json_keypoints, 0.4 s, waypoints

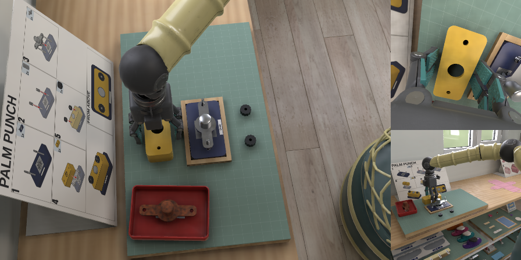R 893 49 60, 0 0 -100, -99 -11 0, 72. Camera 791 510 964, 2 -45 -89, -100 1 -3
{"arm": {"points": [893.8, 49.3, 179.8, 939.2, 53.7, 59.6, 847.6, 44.0, 60.0]}}

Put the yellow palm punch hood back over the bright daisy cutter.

{"arm": {"points": [893.7, 48.7, 181.1, 928.1, 51.9, 61.0, 859.2, 44.7, 61.1]}}
